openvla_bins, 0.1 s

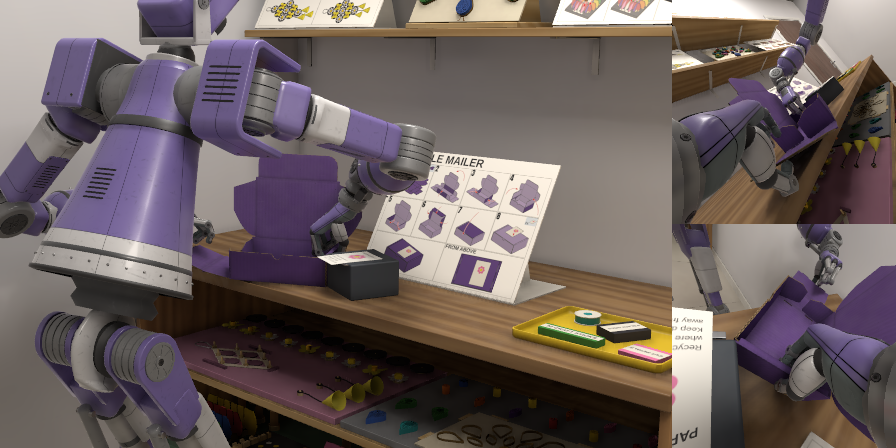R -11 88 2086, 11 98 17, -96 7 28, 4, tips 13 32 124, 23 51 125, 6 51 124, -10 43 56. L -302 63 2152, 65 74 18, -76 62 22, 26, tips 16 -18 106, 16 -76 108, 6 -43 74, -10 -40 66. Base. Camera 524, 0 -98 -19

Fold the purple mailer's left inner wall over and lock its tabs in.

128 128 128 128 128 128 0 128 128 128 128 128 128 128 128 128 128 128 128 131 126 127 128 128 128 68 128 128 128 128 128 128 128 128 128 128 128 128 128 128 128
